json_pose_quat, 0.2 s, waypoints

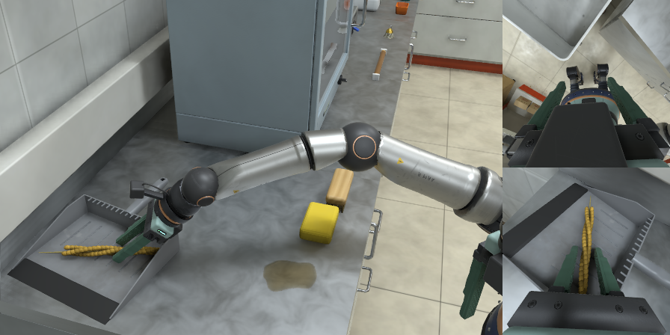R 680 -564 23, 61 -39 -69, -43 -90 13, 31. L 348 -6 196, 0 0 -100, 0 -100 0, 80. Camera 814 246 736, -38 -74 -56, -89 46 0
{"right": {"position": [0.680, -0.564, 0.023], "rotation": [0.143, 0.903, -0.179, 0.364], "gripper": 0.031}, "left": {"position": [0.348, -0.006, 0.196], "rotation": [0.000, 1.000, 0.000, 0.001], "gripper": 0.080}}

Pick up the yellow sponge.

{"right": {"position": [0.663, -0.554, 0.049], "rotation": [0.141, 0.904, -0.172, 0.366]}, "left": {"position": [0.347, -0.006, 0.196]}}
